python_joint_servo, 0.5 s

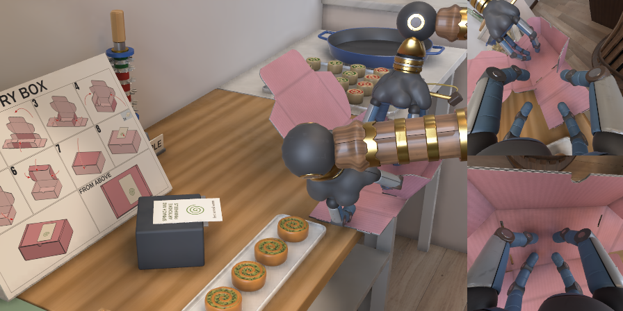R joints -19 -3 7 91 12 -84 -35, 516 -97 26, 4 21 -98, 69 70 18, 47, tips 0 -33 177, 34 0 178, 0 34 179, -35 0 179. L joints -30 1 49 78 53 -98 -17, 507 144 78, 2 -84 -55, -100 -5 3, 90, tips 0 55 179, 55 0 179, 0 -55 179, -56 0 179. Torso joints 624. Base. Camera 158 1192 647, 45 -78 -43, -87 -50 -1
right.servo_j([-0.325, -0.050, 0.126, 1.597, 0.212, -1.463, -0.615])
right.gripper.move(0.047)
right.move_thumb(0.000, -0.033, 0.177)
right.move_index(0.034, 0.000, 0.178)
right.move_middle(0.000, 0.034, 0.179)
right.move_ring(-0.035, 0.000, 0.179)
left.servo_j([-0.529, 0.013, 0.860, 1.364, 0.928, -1.707, -0.296])
left.gripper.move(0.090)
left.move_thumb(0.000, 0.055, 0.179)
left.move_index(0.055, 0.000, 0.179)
left.move_middle(0.000, -0.055, 0.179)
left.move_ring(-0.056, 0.000, 0.179)
torso.move(0.624)
base.move(0.000, 0.000, 0.000)

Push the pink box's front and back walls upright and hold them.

right.servo_j([-0.321, -0.059, 0.130, 1.579, 0.227, -1.431, -0.632])
right.gripper.move(0.068)
right.move_thumb(0.000, -0.053, 0.184)
right.move_index(0.035, 0.000, 0.179)
left.servo_j([-0.529, 0.014, 0.860, 1.366, 0.928, -1.708, -0.294])
left.gripper.move(0.145)
left.move_thumb(0.000, 0.092, 0.178)
left.move_index(0.060, 0.000, 0.179)
left.move_middle(0.000, -0.078, 0.180)
left.move_ring(-0.046, -0.001, 0.181)
torso.move(0.623)
